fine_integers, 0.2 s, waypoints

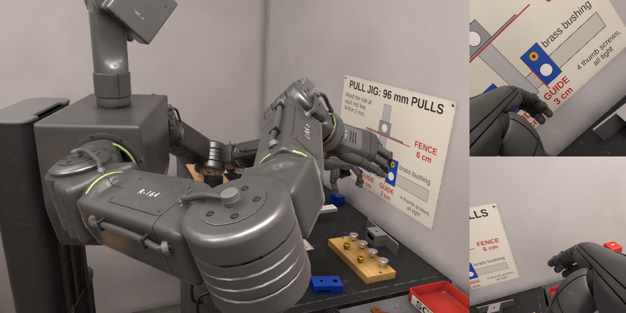R 493 -37 325, 20 72 -66, 97 -25 3, 81, tips 13 -10 103, 18 89 104, 3 90 105, -11 90 102, -24 88 86. L 594 309 116, 35 6 -94, -90 -24 -35, 53, tips 13 -8 105, 20 -74 106, 5 -73 105, -8 -34 55, -18 -33 50. Base. Camera 274 -731 561, 0 95 -33, 100 0 2
49313,-3689,32501,-19600,-15442,-9074,8060,1253,-1035,10329,1775,8898,10427,330,8962,10528,-1055,8989,10218,-2364,8785,8576,59377,30859,11589,-22552,17456,-3464,5308,1291,-771,10482,1952,-7373,10577,502,-7304,10536,-822,-3402,5515,-1768,-3266,4971,0,0,0

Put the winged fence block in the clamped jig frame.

49294,-3713,32512,-19590,-15448,-9069,8060,1252,-1034,10329,1776,8898,10428,330,8962,10528,-1056,8989,10218,-2364,8785,8576,63288,25284,8731,-23741,18364,-1876,3862,1291,-2171,10382,1952,-6573,10577,502,-6604,10436,-822,-3402,5415,-1768,-3266,4871,3,-2,1
